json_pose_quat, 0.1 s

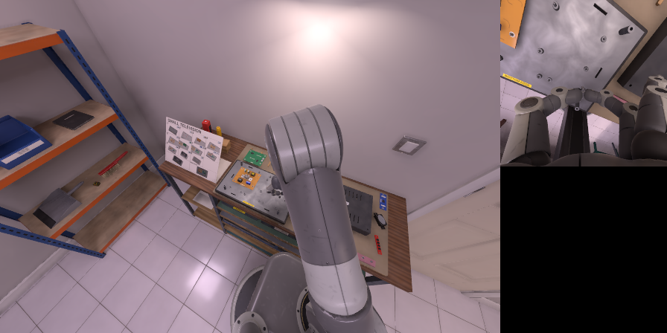R 457 250 964, 5 -2 -100, 46 -89 4, 2, tips 0 -14 158, 30 115 165, 0 11 161, -30 116 164. Base. Head 28 52. Camera 6 192 1741, 54 29 -79, 47 -88 0
{"arm": {"position": [0.457, 0.250, 0.964], "rotation": [0.015, 0.971, 0.238, 0.020], "gripper": 0.002, "thumb": [0.000, -0.014, 0.158], "index": [0.030, 0.115, 0.165], "middle": [0.000, 0.011, 0.161], "ring": [-0.030, 0.116, 0.164]}, "base": [0.000, 0.000, 0.000], "head": [0.488, 0.907]}

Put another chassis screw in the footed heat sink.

{"arm": {"position": [0.469, 0.301, 0.962], "rotation": [0.010, 0.930, 0.367, 0.023], "gripper": 0.000, "thumb": [0.000, -0.012, 0.157], "index": [0.030, 0.119, 0.161], "middle": [0.000, 0.009, 0.160]}, "head": [0.485, 0.907]}
